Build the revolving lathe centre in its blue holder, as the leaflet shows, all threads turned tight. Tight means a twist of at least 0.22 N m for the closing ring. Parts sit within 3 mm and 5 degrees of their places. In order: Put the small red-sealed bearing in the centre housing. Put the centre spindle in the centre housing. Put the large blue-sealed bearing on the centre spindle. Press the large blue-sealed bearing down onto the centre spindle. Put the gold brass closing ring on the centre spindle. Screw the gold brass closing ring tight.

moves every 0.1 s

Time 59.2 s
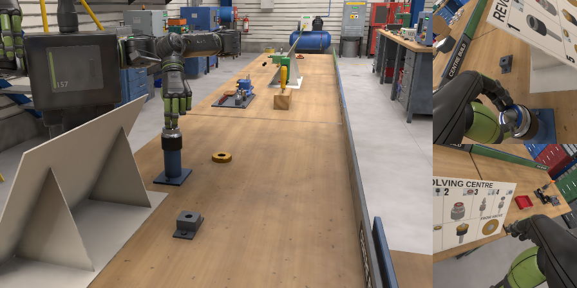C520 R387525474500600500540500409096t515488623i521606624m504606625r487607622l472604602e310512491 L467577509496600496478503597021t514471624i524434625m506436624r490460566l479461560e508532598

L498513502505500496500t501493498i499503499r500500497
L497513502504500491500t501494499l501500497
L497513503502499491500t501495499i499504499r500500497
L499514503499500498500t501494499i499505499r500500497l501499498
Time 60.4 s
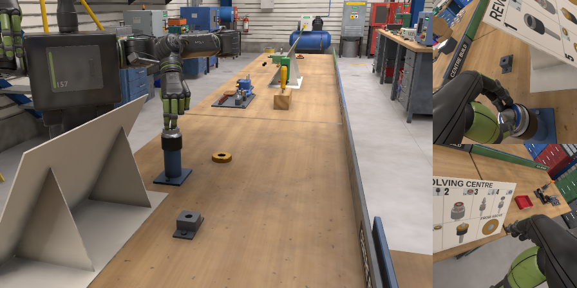C520 R387524474500600500540500409096t515488623i521606624m504606625r487607622l472604602e310512491 L466577509497600495478504597018t513469623i524433625m506438623r490458557l478459552e508533597

L501518501504500502500r499499499l500499499
L499519502506500496500t502495499m500500501e498498489
L499519502505499492500t502493499i499505499m500501501
L499520502503499491500t502491498i499506498m500501500
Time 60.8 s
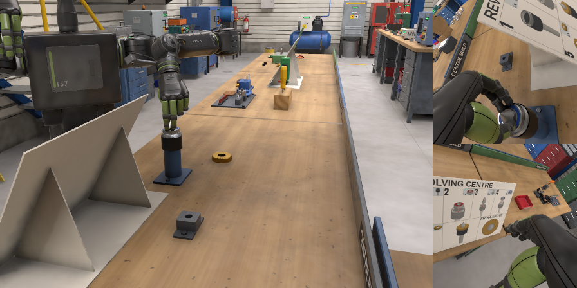C520 R387524474500600500540500409096t515488623i521606624m504606625r487607622l472604602e310512491 L466578509504600498478503597018t514469623i524434625m506438623r490458557l478458551e507531595

L500519503501500498500t502494500i499504499m500500501
L502519503499500505500t502496500r500500501l501501501
L503519502500500505500r500501502l501501502
L502519502502500503500r500501503l501501503
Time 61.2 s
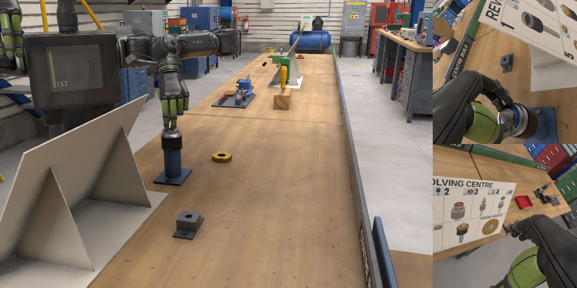C520 R387524475500600500540500409096t515488623i521606624m504606625r487607622l472604602e310512491 L466578509501600496478504597018t513468623i524433625m506437623r490458558l479459553e507532596

L502519502503500501500
Lr500500502
hold
hold
L502519502503500501500
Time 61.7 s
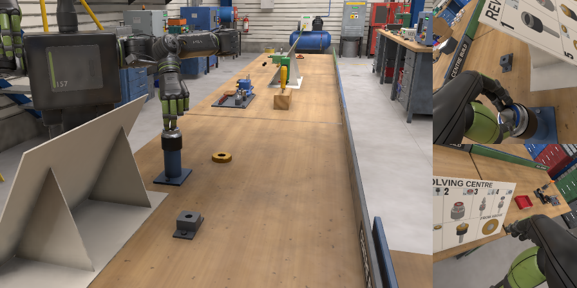C520 R387524474500600500540500408096t515488623i521606624m504606625r487607622l472604602e310512491 L466578509501600496478504597018t513469623i524433625m506437623r490459560l479460555e507532596

L501520502504500501500
L501520502504499497500
L500520502503499494500
L501521502500500498500
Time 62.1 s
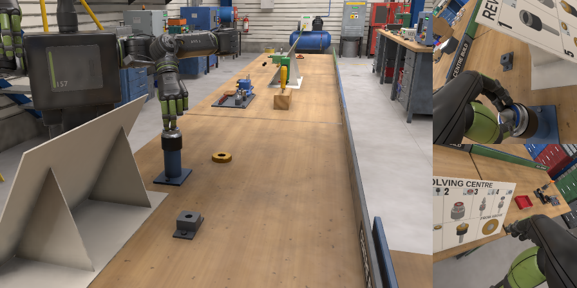C520 R387524475500600500540500409096t515488623i521606624m504606625r487607622l472604602e310512491 L466578509505600498478503597018t513469623i524433625m506437624r490458560l479460555e507531593

L503521503499500505500
L504521503500500508500
L503521502502500506500l500500501
L502521502503500502500
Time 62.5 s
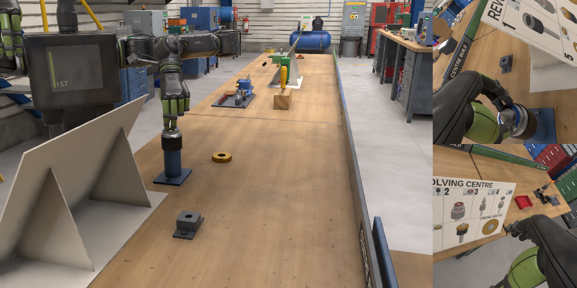C520 R387524475500600500540500409096t515488623i521606624m504606625r487607622l472604602e310512491 L466578509499600495478504597019t513469623i524433625m506437623r490458560l479460555e508533597

L501521502504499498500r500500501
hold
hold
hold
L502516502
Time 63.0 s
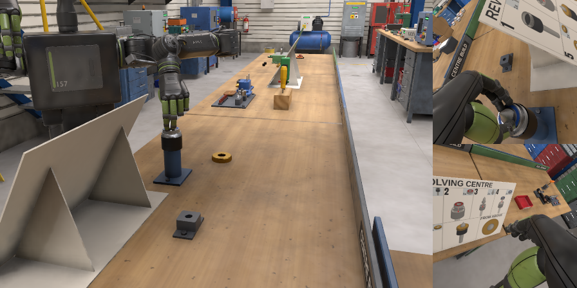C520 R387524475500600500540500409096t515488623i521606624m504606625r487607622l472604602e310512491 L466578509501600496478504597019t513469623i524433625m506437623r490458561l478460556e507532596

L501511502503500501500
L501506502
L501501502
L501497503t502495499m500500501
